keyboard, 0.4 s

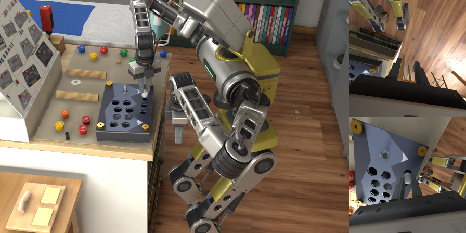R -73 1097 1443, -1 100 0, 86 1 50, 17. L 51 1055 1144, 0 100 0, 2 0 -100, 34. Base. Camera 2071, 2 65 76, 100 -4 0

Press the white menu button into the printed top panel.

R> d1 f4 x9
